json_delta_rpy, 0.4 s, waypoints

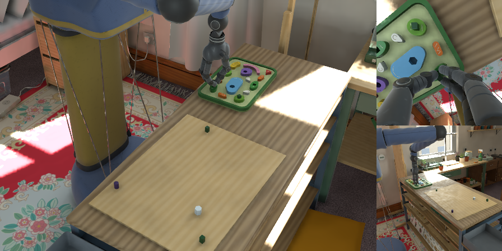R 520 76 61, 0 0 -100, -48 -88 0, 2, tips 0 -14 176, 15 8 176, -15 13 178. Base. Camera 1455 -1329 1185, -47 62 -63, 79 61 1

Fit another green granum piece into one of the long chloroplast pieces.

{"arm": {"position": {"x": 1.4, "y": 0.1, "z": -8.4}, "rotation": {"roll": 0.4, "pitch": -0.3, "yaw": 0.5}, "grip": 0.00, "thumb": {"thumb_x": 0.0, "thumb_y": 3.3, "thumb_z": -1.2}, "index": {"index_x": 0.0, "index_y": 0.1, "index_z": 0.0}, "middle": {"middle_x": 0.0, "middle_y": -6.6, "middle_z": -2.7}}}
